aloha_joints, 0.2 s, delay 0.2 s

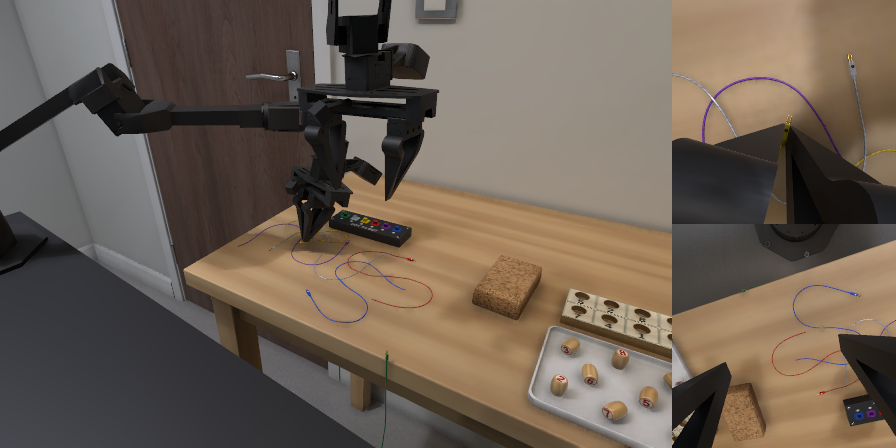R joints 53 22 70 -1 91 52, 339 -104 202, -2 -4 -100, -2 100 -4, 66. L joints 43 63 31 7 100 20, 442 81 30, -25 8 -96, 40 92 -3, 3. Camera -28 -357 383, 69 55 -46, 61 -79 -2
[0.752, 1.095, 0.537, 0.118, 1.752, 0.346, 0.04, 0.923, 0.388, 1.215, -0.010, 1.580, 0.900, 1.00]

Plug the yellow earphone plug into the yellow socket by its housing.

[0.731, 0.938, 0.805, 0.188, 1.569, 0.700, 0.00, 0.923, 0.388, 1.215, -0.010, 1.580, 0.900, 1.00]
